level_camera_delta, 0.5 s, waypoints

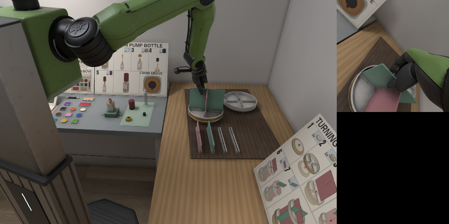R 150 522 964, 28 96 -6, 11 3 99, 8, tips 14 34 125, 24 58 125, 5 56 125, -10 43 56. Base. Camera 670, 0 55 83, 100 0 0

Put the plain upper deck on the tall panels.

R501469500500500500508t501497499i500505500m501506500r500497509 B500500500
